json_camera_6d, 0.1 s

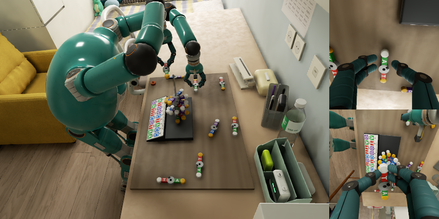R 4 -206 969, 16 76 63, 98 -17 -5, 10, tips 0 -14 145, 12 14 145, -12 13 147. L 172 -141 1235, 17 64 75, -98 7 16, 30, tips 0 24 145, 12 -23 147, -12 -23 147. Base. Camera 1588, -13 -71 -69
{"right": {"position": [0.004, -0.206, 0.969], "rotation": [-0.064, -0.627, 0.777, 0.984, -0.168, -0.055], "gripper": 0.010, "thumb": [0.000, -0.014, 0.145], "index": [0.012, 0.014, 0.145], "middle": [-0.012, 0.013, 0.147]}, "left": {"position": [0.172, -0.141, 1.235], "rotation": [-0.049, 0.762, -0.646, -0.985, 0.071, 0.159], "gripper": 0.030, "thumb": [0.000, 0.024, 0.145], "index": [0.012, -0.023, 0.147], "middle": [-0.012, -0.023, 0.147]}, "base": [0.000, 0.000, 0.000]}

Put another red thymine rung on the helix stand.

{"right": {"position": [0.008, -0.204, 0.966], "rotation": [-0.066, -0.628, 0.776, 0.984, -0.170, -0.054], "gripper": 0.000, "thumb": [0.000, 0.001, 0.139], "index": [0.012, 0.002, 0.140], "middle": [-0.012, 0.001, 0.142]}, "left": {"position": [0.173, -0.135, 1.241], "rotation": [-0.049, 0.762, -0.646, -0.985, 0.071, 0.158], "gripper": 0.030, "thumb": [0.000, 0.024, 0.145], "index": [0.012, -0.023, 0.147], "middle": [-0.012, -0.023, 0.147]}, "base": [0.000, 0.000, 0.000]}
